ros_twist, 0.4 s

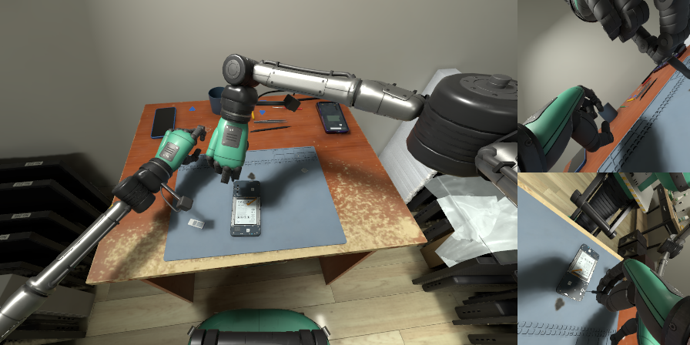R 458 63 848, 16 18 -97, -98 14 -14, 0, tips 14 35 124, 21 50 123, 4 52 123, -9 33 67, -19 34 62. L 574 162 824, 74 -24 -63, -53 37 -76, 11, tips 17 -29 106, 18 -65 108, 7 -44 74, -10 -40 66, -21 -39 60. Base. Head 0 44. Camera 149 1 1257, 60 0 -80, 0 -100 0

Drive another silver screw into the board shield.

right_twist: {linear: {x: 0.000, y: -0.001, z: -0.005}, angular: {x: 0.01, y: 0.00, z: -0.24}}
right_gripper: {position: 0.000}
right_thumb: {thumb_x: 0.000, thumb_y: 0.000, thumb_z: 0.000}
right_index: {index_x: 0.000, index_y: 0.000, index_z: 0.000}
right_middle: {middle_x: 0.000, middle_y: 0.000, middle_z: 0.000}
right_ring: {ring_x: 0.000, ring_y: 0.000, ring_z: 0.000}
right_little: {little_x: 0.000, little_y: 0.000, little_z: 0.000}
left_twist: {linear: {x: 0.000, y: 0.000, z: 0.000}, angular: {x: 0.00, y: 0.00, z: 0.00}}
left_gripper: {position: 0.011}
left_thumb: {thumb_x: 0.000, thumb_y: 0.000, thumb_z: 0.000}
left_index: {index_x: 0.000, index_y: 0.000, index_z: 0.000}
left_middle: {middle_x: 0.000, middle_y: 0.000, middle_z: 0.000}
left_ring: {ring_x: 0.000, ring_y: 0.000, ring_z: 0.000}
left_little: {little_x: 0.000, little_y: 0.000, little_z: 0.000}
cmd_vel: {linear: {x: 0.000, y: 0.000}, angular: {z: 0.000}}
head: {pan: 0.00, tilt: 0.00}
